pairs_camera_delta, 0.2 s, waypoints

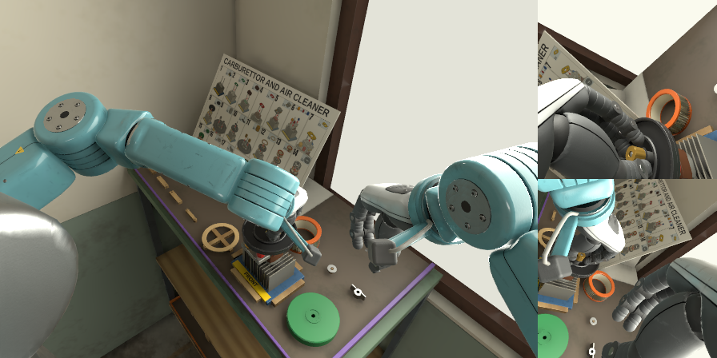R 134 96 448, -4 77 64, -16 -64 75, 22, tips 15 28 125, 24 65 125, 7 66 126. L 16 89 606, -22 63 74, -50 58 -64, 14, tips 16 -31 124, 24 -61 126, 6 -60 125. Base. Camera 620, 4 -77 -64

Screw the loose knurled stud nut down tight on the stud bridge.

R: position x=-1 y=-1 z=+0 grip=+1 thumb thumb_x=+0 thumb_y=+0 thumb_z=+0 index index_x=+0 index_y=+0 index_z=+0 middle middle_x=+0 middle_y=+0 middle_z=+0 | L: position x=-2 y=+0 z=+0 rotation rx=-0.7 ry=+14.7 rz=+12.3 grip=-9 thumb thumb_x=+0 thumb_y=-10 thumb_z=-3 index index_x=-1 index_y=+4 index_z=-1 middle middle_x=+0 middle_y=+3 middle_z=-2 | base forward=+0 left=+0 turn_left=+0.0
